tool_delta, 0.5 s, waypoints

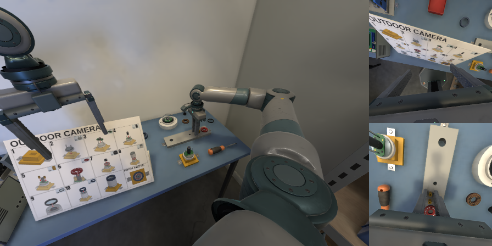R 68 510 588, 0 100 0, -41 0 91, 23. L -313 260 259, 0 100 0, 72 0 70, 128. Base. Camera 549, 0 60 80, 100 0 0

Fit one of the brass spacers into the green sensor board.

R500500497500500502486 L500500500500500500500 B500500500
